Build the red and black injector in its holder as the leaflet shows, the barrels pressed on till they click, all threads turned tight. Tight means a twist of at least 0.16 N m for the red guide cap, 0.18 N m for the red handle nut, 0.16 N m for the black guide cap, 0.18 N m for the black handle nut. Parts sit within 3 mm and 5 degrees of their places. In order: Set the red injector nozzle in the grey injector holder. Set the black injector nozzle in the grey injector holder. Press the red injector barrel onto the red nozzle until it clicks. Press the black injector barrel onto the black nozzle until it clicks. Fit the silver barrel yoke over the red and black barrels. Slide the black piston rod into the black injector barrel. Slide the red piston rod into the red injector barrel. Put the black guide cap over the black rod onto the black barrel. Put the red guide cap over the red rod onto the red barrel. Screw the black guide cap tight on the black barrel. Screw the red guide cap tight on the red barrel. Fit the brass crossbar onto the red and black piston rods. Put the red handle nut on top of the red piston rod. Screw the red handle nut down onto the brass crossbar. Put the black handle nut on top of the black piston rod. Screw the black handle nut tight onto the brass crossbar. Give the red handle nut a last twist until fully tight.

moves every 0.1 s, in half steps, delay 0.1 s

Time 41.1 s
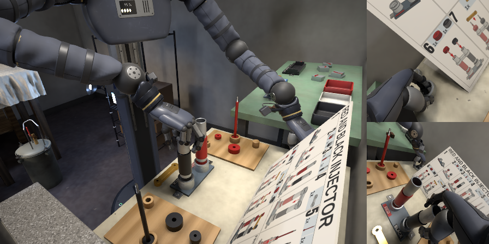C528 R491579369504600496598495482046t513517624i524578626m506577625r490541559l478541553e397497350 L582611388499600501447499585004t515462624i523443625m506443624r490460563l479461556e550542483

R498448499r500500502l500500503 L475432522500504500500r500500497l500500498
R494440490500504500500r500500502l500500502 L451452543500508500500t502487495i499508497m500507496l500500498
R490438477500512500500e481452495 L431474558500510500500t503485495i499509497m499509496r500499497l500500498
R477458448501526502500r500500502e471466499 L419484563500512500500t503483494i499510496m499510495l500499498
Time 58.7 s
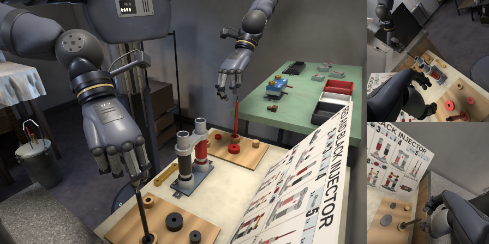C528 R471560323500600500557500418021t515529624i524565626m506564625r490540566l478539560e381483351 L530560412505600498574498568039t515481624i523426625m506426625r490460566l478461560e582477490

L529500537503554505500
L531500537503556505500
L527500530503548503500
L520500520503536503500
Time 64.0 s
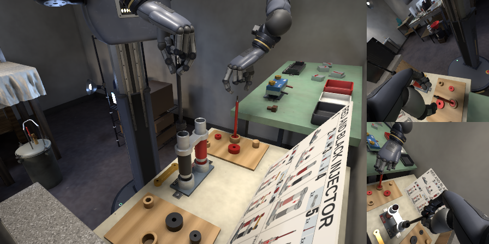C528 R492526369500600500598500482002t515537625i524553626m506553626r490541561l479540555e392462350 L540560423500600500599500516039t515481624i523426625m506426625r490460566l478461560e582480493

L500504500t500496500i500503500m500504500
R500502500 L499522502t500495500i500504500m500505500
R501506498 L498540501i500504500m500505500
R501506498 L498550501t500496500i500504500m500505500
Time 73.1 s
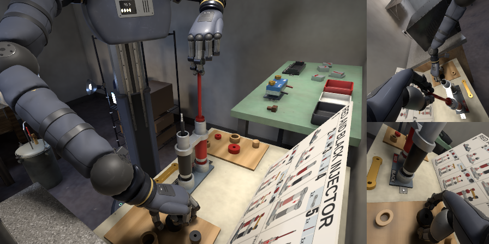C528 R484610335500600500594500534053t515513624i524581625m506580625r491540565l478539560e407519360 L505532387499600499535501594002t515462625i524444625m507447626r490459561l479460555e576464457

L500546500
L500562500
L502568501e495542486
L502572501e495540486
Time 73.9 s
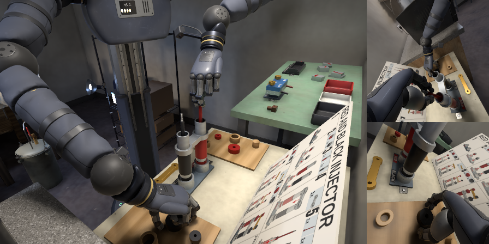C528 R484610335500600500594500534053t515513624i524581625m506580625r491540565l478539560e407518359 L505556386499600500535500594002t515462625i524444625m507447626r490459561l479460555e576480454

L500528500
L500514500
hold
hold
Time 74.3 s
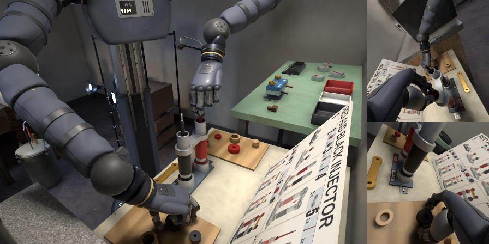C528 R484610335500600500594500534053t515513624i524581625m506580625r491540565l478539560e407518359 L505562386499600500535501594002t515462625i524444625m507447626r490459561l479460555e575485453

R499502502t500504500i500496500m500496500 Lt499496499i500502500
Rt500505500i500490500m500495500 L500498500t500499500i500501500m500501500
Rt500505500i500495500m500495500 L500496500t500501500i500499500m500499500
Rt500504500i500495500m500495500 Lt500502500i500498500m500498500
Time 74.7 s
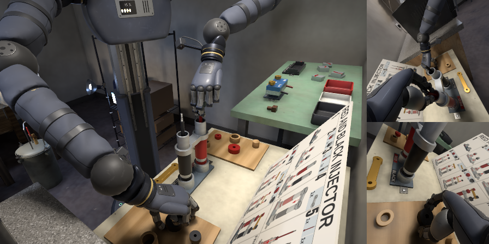C528 R484610336500600500594500534044t515517624i524574625m506576625r491540565l478539560e407518359 L505562386499600499535501594003t515463625i524444626m507446626r490459561l479460555e575485453

R500500500t500504500i500497500m500495500 L499496502t500503500i500496500m500496500
Rt500504500 L499492502t500504500i500496500m500495500
Rt500502500m500499500 L500480500t500510499i500489499m500487499r500500502l500500502
R500496500t500509498i499496499m500496498r499500499l501500499 L500464500t500517499i500482499m500481499r500501503
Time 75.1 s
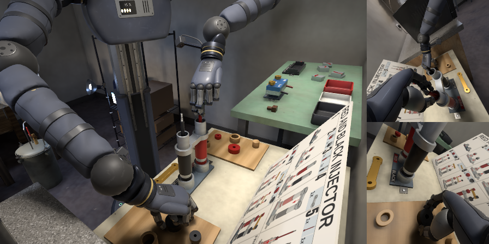C528 R484610336500600500594500534038t515519625i524572626m506572626r491540565l478539560e407518359 L505561387499600499535501594011t515467625i524440626m507441626r490459561l479460555e575484454

R500480500500502500500t501515497i499493499m500493498r500500497l501500497 L500450500t500519500i500481500m500480500r500501503
R499458504500504500500t501517496i499492498m500492497r500500497 L504450501501496498500t500513500r500500502l500500502e503460503
R498436516500508500500t501517496i499490498m500491497r500500497l501500497 L525480500501482498500r500500502
R501422527500514500500r500500497l501500497 L545516502502468501500
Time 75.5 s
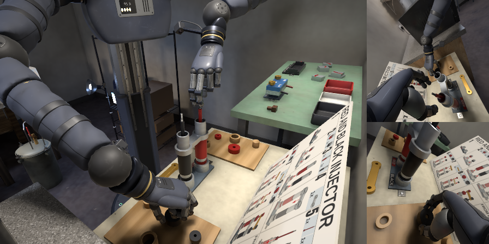C528 R484604336500600500595500532036t515521624i524571625m506572625r490540563l479539557e405515358 L506551386500600499532501595051t515486625i524420626m507420626r490460565l478460558e576477454

R500418537500520500500r500500497e453422467 L559548504499462502500l500501501
R501414542500522500500r500500497l500500498e467408468 L564566503500458500500
R501414544502522501500e478400475 L561578510500456500500
R501412544502522499500m499491498r500501498l500501498e493396481 L555578517500456500500l501500500
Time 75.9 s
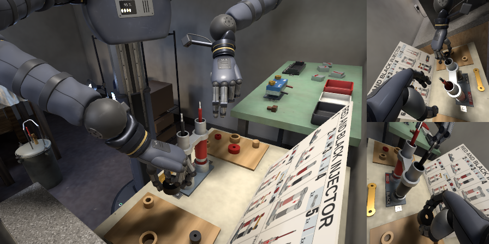C528 R484585344500600499598500518035t515521624i524571625m507572625r491540559l479539554e395498351 L519562387499600500502500600053t515487625i524419626m507419626r490460566l478461559e578485461

R498414545504522501500e488416491 L548580528501454498500
R498414545504524501500e469450500 L542578536499454498500
R499416543502524501500t502517496r499501499l500501499 L535578547499456498500
R501416542500522500500 L527576553500456500500
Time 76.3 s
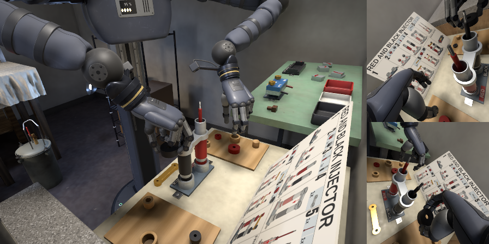C528 R484569353500600500600500503035t515521624i524571625m506571625r491540558l479540552e391480349 L529578392500600500472500596053t515487625i524419626m507419626r490460566l479460559e577498467

R502418540500522500500 L523572554500458500500e488548520
R501426535502520501500r500501499l500501499 L521566551500462500500e490540516
R501444527502514501500 L516552542500472500500
R500462516500510500500 L509534527501480498500
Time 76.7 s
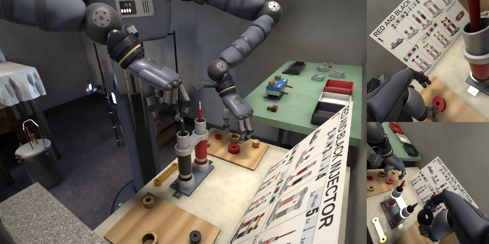C528 R484549362501600500599499485035t515521624i524571625m506571625r490542556l478541551e386476349 L535596405500600500441500581053t515487625i524419626m507419626r490460566l479460559e575508472

R500482508r500502499 L503516513
hold
R500500500502500501500
hold
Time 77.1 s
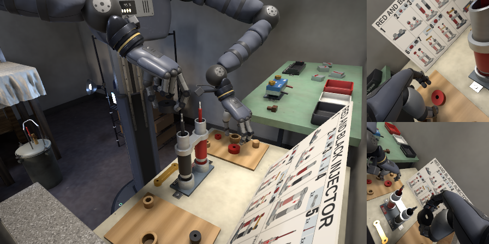C528 R484546364501600500598499482035t515521624i524571625m506571625r490543556l478542551e385474350 L536599408501600500436501577053t515487625i524419626m507419626r490460566l479460559e574512473

hold
R519502513e528496495 L500516500
R534506526 L500532500499500502500
R537514524 L500540500
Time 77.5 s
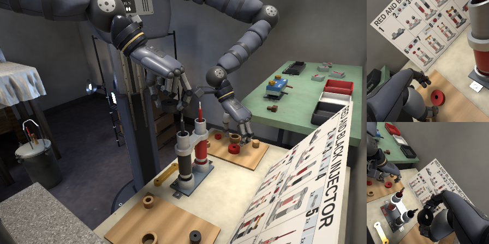C528 R487546366500600500598500482035t515521624i524571625m506571625r490543555l478542551e387474349 L536601407500600500437501577053t515487625i524419626m507419626r490460566l479460559e573512473

R530518520 L500538500
R516520510 L498530499
R501524502 L498522499
R498526501 L498512499
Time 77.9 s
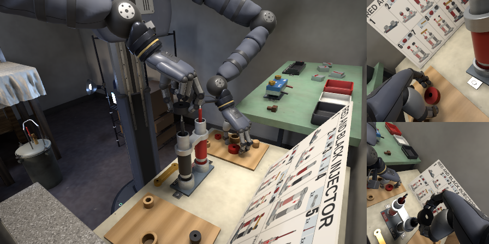C528 R492550369500600500598500482035t515521624i524571625m506571625r490543555l478542551e395477348 L536609407499600500436500577053t515487625i524419626m507419626r490460566l479460559e570515472

R498526501
R500528500
R500528500
R500530500
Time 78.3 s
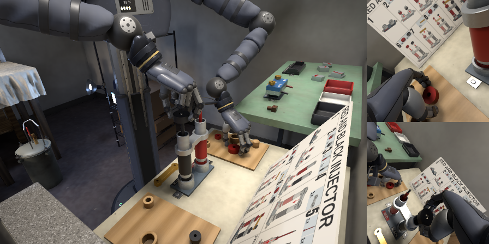C528 R492556369500600500598500482035t515521624i524570625m506571625r490543555l478542551e395481348 L535610407500600500436500577053t515487625i524419626m507419626r490460566l479460559e570516472

R500532500
R498532499t500517497e506514500
R499530498
R500524500
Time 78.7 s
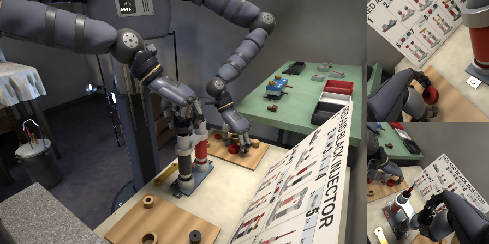C528 R492564369500600500598500482035t515521624i524570625m506571625r490543555l478542551e396485349 L535610407500600500437500577053t515487625i524419626m507419626r490460566l479460559e570517472

R499518502
R500510500
R500502500t501516497i499493499m500492498
Rt501515497
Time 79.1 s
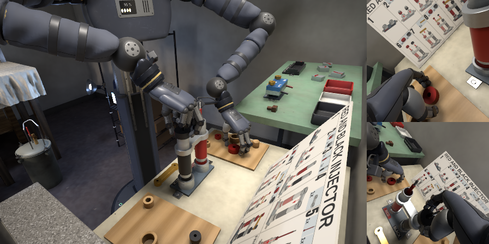C528 R492567369500600500598500482035t514520624i524570625m506571625r490543555l478542551e397488349 L535610407500600500436500577053t515487625i524419626m507419626r490460566l479460559e570517472

Rt501514497
Rt501512498i499494499m500493498
Rt501511498m500494498e488526505
Rt501510498i499495498m500495498e476556512
Ri499495499e474566518 Le502496492
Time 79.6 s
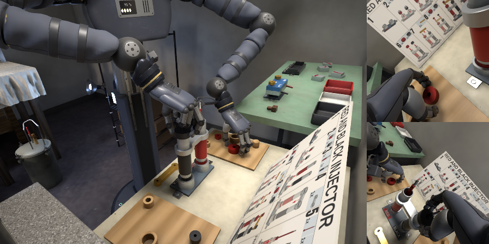C528 R492567369500600500598500482036t515520624i524570626m506571625r490543555l478542551e396491349 L535610407500600500436500577053t515487625i524419626m507419626r490460566l479460559e570517472

Re478566521
Rt502516497i499493499m500493498e483564524
Rt502518496i499492498m500491497e482564528
Rt502519496i499491498e485566531
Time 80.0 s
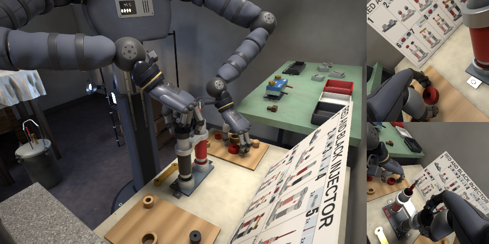C528 R492567369500600501598500482036t515520624i523570626m506571625r490543555l478542551e391505354 L535610407500600500436500577053t515487625i524419626m507419626r490460566l479460559e570517471

Rt501518496e491566535
Re494564538
Re497564541
R500500500498500499500e503564544
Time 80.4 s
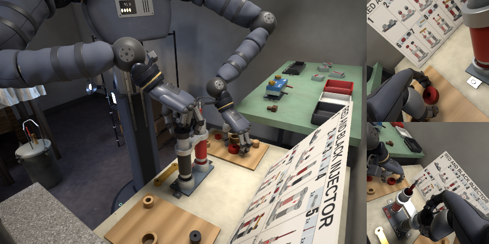C528 R492567369500600501598500482035t515521624i524570625m506571625r490543555l478542551e388519361 L535610407500600500436500577053t515487625i524419626m507419626r490460566l479460559e570516471

Re506562547
Re511560553
Re516560556
Re521558560
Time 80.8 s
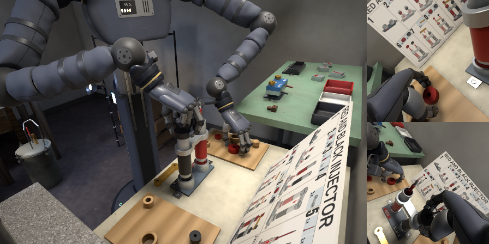C528 R492567369501600500598499482035t515521624i524570625m506571625r490543555l478542551e389533372 L535610407500600500436500577053t515487625i524419626m507419626r490460566l479460559e570517471

Re523548554
hold
R500500500499500502500
hold
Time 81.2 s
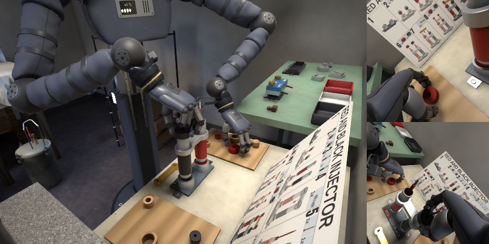C528 R492567369500600500598500482035t515521624i524570625m506571625r490543555l478542551e392543382 L535610407500600500436500577053t515487625i524419626m507419626r490460566l479460559e570517471

hold
hold
R500498500t501509499i500495499m500495499 Lt500492500i500509500m500506500
Rt501500500i500499500m500499500 L499502502t500490500i500511500
R498496499t500499500i500502500m500502500 Lt500495500i499506500m500506500
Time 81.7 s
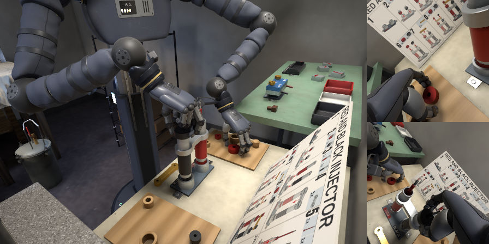C528 R492567369500600500598500482036t515520624i524570625m506571625r490543555l478542551e393543382 L535610407500600500436500577050t515486625i524421626m507421626r490460566l479460559e570517471

Rt500498500i500503500m500503500 L500502500502498499500t500496500i499503500m500506500
R500496500t500497500i500504500m500504500 Lt500495499i499504499m499503499
R500492500t500493500i500509500m500507500r500499502l500499501 L500500500500500500500t501488497i499508498m499504498r500500497l500500498
R499478502t500495500r500496504l501497503 Lt501483496i499510498m499506497
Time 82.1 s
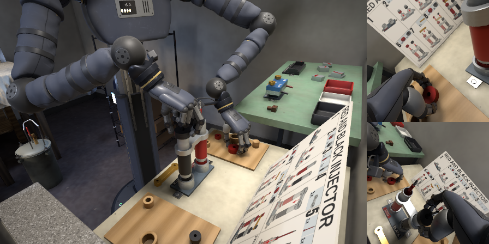C528 R492566369500600500598500482041t515518624i524573626m506574625r490543555l478542551e393542381 L535610407500600500436500577038t515481625i524427626m507427626r490460566l479460559e570517471

R499460502i500505500r500499505l501498505 L500496500m500506498r500500497l501500497
R502448501r500499503 L498478499t501483496i499511498m500507498r500500497
R500444500r499501504l500500502 L497458497500504500500r500500497l501500498
R498440499505504497500r500500504l500500503 L488438491500518500500r500500497l500500498
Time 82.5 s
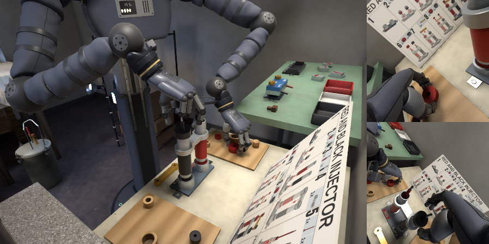C528 R492560369500600500598500482053t515513625i524581626m506580625r490541560l479539555e395541379 L535609407500600500436500577035t515479624i524428625m506428625r490460563l479460556e571516471

R495442497514512495500 L478422482500530500500e522454502
R489480489528524489500r500500502e491512516 L471416478500538500500r500499497l500500498e522446494
R482526483542538484500r500500502l500500502 L466416474500544500500e521444493
R477552484547544480500r500499501 L466414474500544500500l500499498e519444493
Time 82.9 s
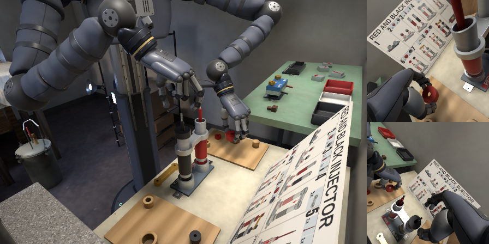C528 R491548368505599511596498472054t515512624i524581626m506581625r490541564l479539558e396540378 L531592404500600500453500588035t514479624i524428626m506428625r491460559l479460554e575507472

R475556485546544477500r500499501 L466412474500544500500e517440490
R475558485545542473500 L467414477500544500500m500506499r499499499e513438489
R477558486541544470500 L467416475499544502500e508438486
R478560488538544467500 L467416475501544502500t502484497r499499499l500499499e507434483
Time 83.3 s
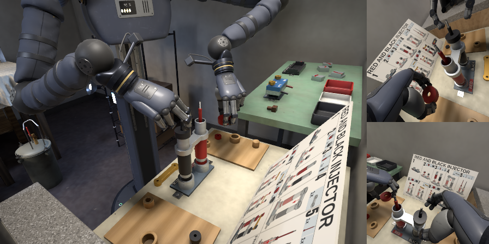C528 R487560366531587539581497442054t515512624i524581626m506581625r490540566l478539560e385548393 L524573398501600500485500599035t514479624i524428626m506428625r490459557l479459552e579494469

R477560492536542466500 L467416475502544501500e505430481
R479568492529536470500 L467418475500542500500e500428477
R487572494520526479500 L471426478500538500500r500498499
R498558499511514489500 L478444482500530500500
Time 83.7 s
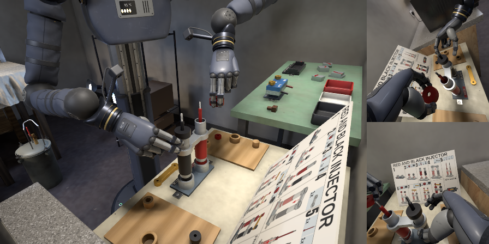C528 R483573364563563545559499419054t515512624i524581626m506581625r490540566l478539560e378554413 L516555393500600500518500598035t514479624i524428626m506428625r490458556l478458551e580479465

R509542506 L487462488499520502500
R516534510500502500500 L495482495499510502500
R518532511
R519528513 L500500500
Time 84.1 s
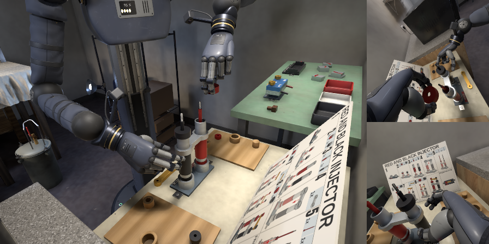C528 R485583364569557543553500415054t515512624i524581626m506581625r490540566l478539560e380555418 L513546390500600500534500594035t514479624i524428626m506428625r490457556l478458551e579470463

R521520514
R521518514
R518514511
R511508507
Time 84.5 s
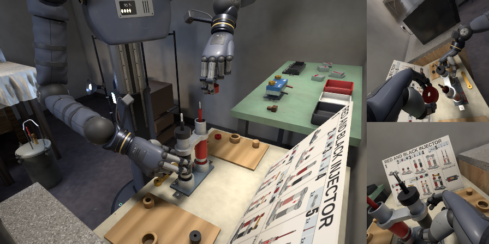C528 R489589367569558543553500415054t515512624i524581626m506581625r490540566l478539560e383556420 L513546390500600500534500594035t514479624i524428626m506428625r490457556l478458551e579471463

hold
hold
hold
hold
L480502490
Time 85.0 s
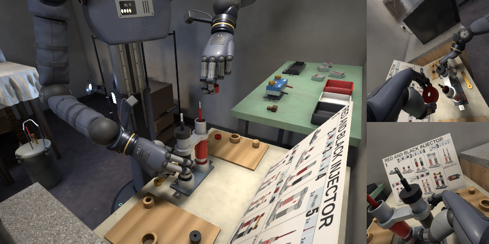C528 R491590368569558543553500415054t515512624i524581626m506581625r490540566l478539560e384557420 L513546390500600500534500594035t514479624i524428626m506428625r490457556l478458551e579471463

L461506483
L460512481
L471516484
L483522493
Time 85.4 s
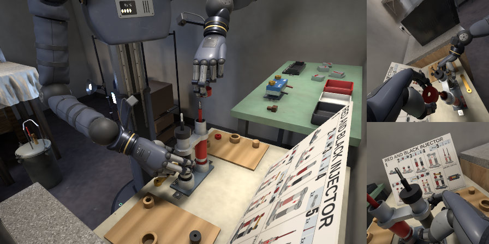C528 R491590368569558543553500415054t515512624i524581626m506581625r490540566l478539560e384557420 L507547387500600500534500594035t514479624i524428626m506428625r490457556l478458551e577473456

L496524501e495512488
L501526502
L502526501
L500528500
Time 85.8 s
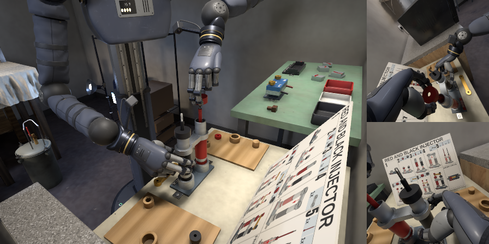C528 R491590368569558543553500415054t515512624i524581626m506581625r490540566l478539560e384556420 L505552386500600500534500594035t514479624i524428626m506428625r490457556l478458551e575476453

L498528499
L500530500
L500532500
L499532502
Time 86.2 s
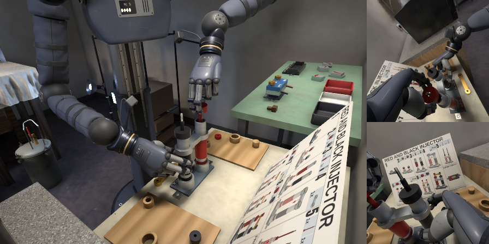C528 R491590368569558543553500415054t515512624i524581626m506581625r490540566l478539560e384556420 L505559386500600500534500594035t514479624i524428626m506428625r490457556l478458551e575481452

L501530502
L502524501
L499520502
hold
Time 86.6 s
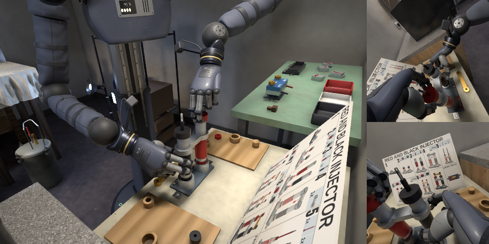C528 R491590368569558543553500415054t515512624i524581626m506581625r490540566l478539560e384556420 L505565386500600500534500594035t514479624i524428626m506428625r490457556l478458551e575486452

L500504500
hold
hold
R500498500t500504500i500496500m500496500 Lt502487498i499508499m500504499
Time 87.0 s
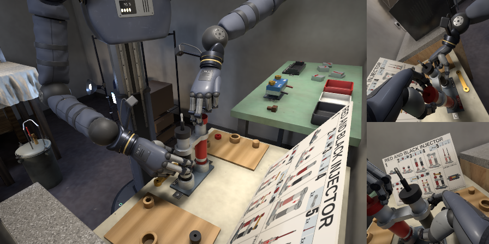C528 R491590368569558543553500415054t515512624i524581626m506581625r490540566l478539560e384556420 L505567386500600500534500594035t514479624i524428626m506428625r490457556l478458551e574487452

Rt500512500i500488500m500488500 L499496502t501496500i500503500m500502500
Rt500512500i500488500m500488500 Lt500501500i500499500m500499500
R499500502t500510500i500494500m500495500 L500496500t500502500i500498500m500498500
Rt500499500i500498500 Lt500503500i500497500m500497500
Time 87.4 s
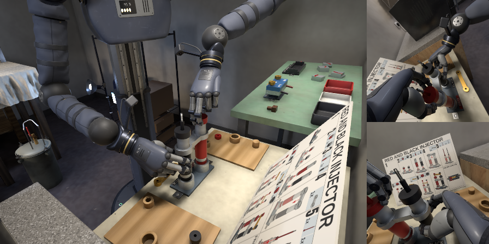C528 R491589368569558543553500415034t515522625i524571626m506571626r490540566l478539560e384556420 L505567386500600500534500594039t515481625i524427626m506427626r490457556l478458551e574487452

Rt501514496i499491498m500492497r500500499l501500499 L500492500t500504500i500496500m500496500
Rt503529490i498483495m499484494r500500497l501500497 L500478500t500506500i500493500m500494500r500502504l500502504e501478496
Rt504540483i497478492m499479491 L502464501m500495500l500501503
R500500500r500500497l501500497 L499454502r500502507l501502506
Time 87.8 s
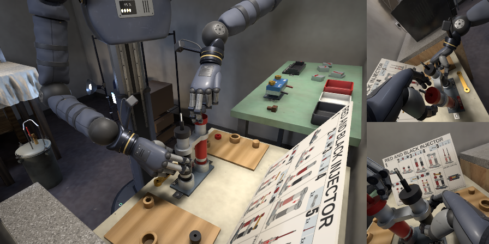C528 R491589368569558543553500415031t515524624i524570626m506570625r490540564l479539558e384557420 L505563386500600500534500594049t514486625i524421626m506421626r490458558l478460553e575485452

Rt505539483i497477492m499479491r500500497 L499448502r500500504l501501504
R500504500l500500498 L498442499r500500504l501501504
R500506500t504538484i497478493m500479492r500500497l500500498 L497438497500494500500
R499506502t504535486i497479494m501482493l500500498 L491452487502474501500r500500502l500500502e491478481
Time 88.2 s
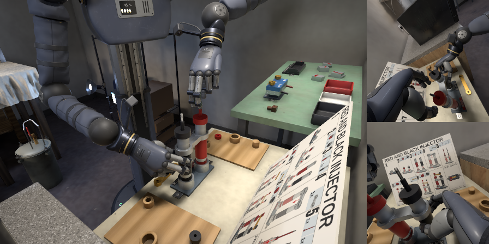C528 R491590368569558543553500415030t515524624i524569625m505569625r490540561l479539555e384557420 L505551386500600499534501594053t514487625i524419626m506420626r490459564l479461558e576477453

Rt503532488i497481494m500483494r500501497l500501498 L483472477502452501500e481496456
Rt502528490i498483495m499485495l500501498 L479490471501442498500r500501501
Rt501525492i498484496m499486496 L477504469501438498500r500501501
R499506502t501524493i498485496m500487496r499501499l500501499 L477508471500438500500
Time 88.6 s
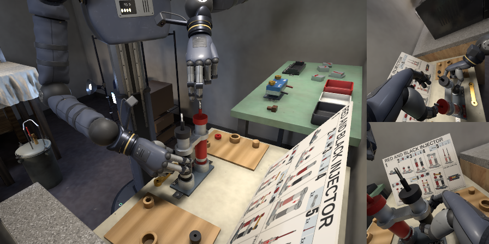C528 R491590368570557543553500415031t516524624i524570626m506569625r490541558l479540552e384556420 L501546382500600500498500600053t514487625i524419626m506420626r490460565l478461560e571476445

Rl500501499 L479508471500438500500e443524427
Rt501524493r500501499 L481508472500436500500e438522429
Rt501526492m499486495r500501499l500501499 L479508470500436500500e435528435
Rt502529490i497483495m499485494 L479510471501438498500e433528441
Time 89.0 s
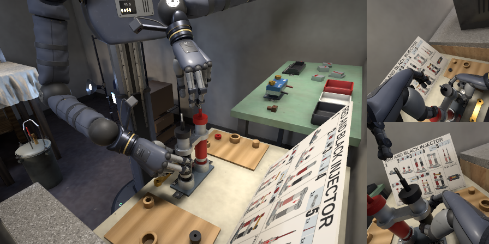C528 R491590368570557543553500415031t516524624i524569626m506570625r490542557l478541551e384556420 L496548375499600500451499587053t515487625i524419626m506420626r490460566l478461560e560482429

Rt502532488i497481494m499483493r500501499 L479514471501440498500e435532449
Rt503534487m500482493 L483532477500452500500e445536465
Rt503536486i498479493m500481493 L490550485500468500500e458538478
L498558493499484498500e473536491
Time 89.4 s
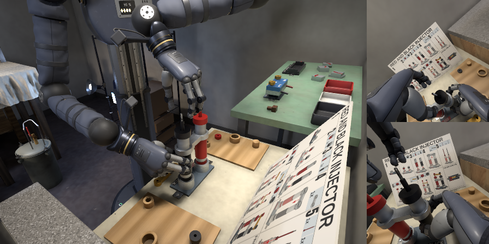C528 R491590368570557543553500415030t516524624i524569626m507569625r490543556l478542551e384557420 L492553370499600501421499561053t515487625i524419626m506420626r490460566l478461560e546489418

Rm499482493 L501558498e487534501
Rt502533488i496481494m498483494 L499550502500500500500e493526502
Rt501531489i496482494m498484494 L499538502e495520503
Rt501529490i497483495m499485495 L500522500e498510501
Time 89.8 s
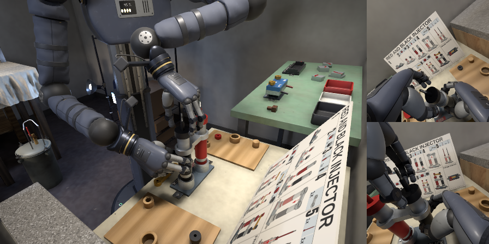C528 R491590368570557543553500415030t516524624i524569626m506569625r490543556l478542551e384557420 L492565369500600500418500558053t515487625i524419626m506420626r490460566l478461560e541497418

hold
hold
Rt501528491
hold
Le505532514
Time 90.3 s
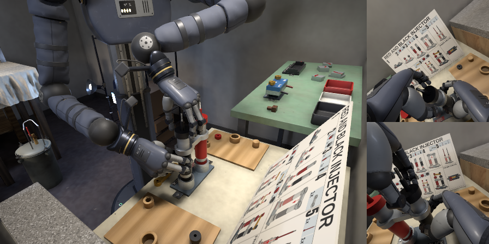C528 R491590368570557543553500415031t516524624i525569626m506569625r490543556l478542551e384557420 L492567369500600500418500558053t515487625i524419626m506420626r490460566l478461560e541498418

Rt501527491i497484495m499486495 Le503566528
L500500500e499574533
Rt501528491 Le493572533
Rt502530490i498483495m500484495 Le487570534
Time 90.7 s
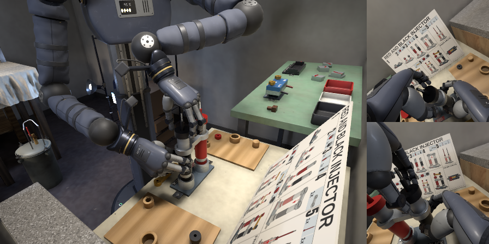C528 R491590368570557543553500415031t515524624i524569626m506569625r490543556l478542551e384556420 L492566369500600501418500558053t515487625i524419626m506420626r490460566l478461560e541509422

Rt502531489i498482494m500484494 Le482568535
Le476566535
Le472562534
Le479544525
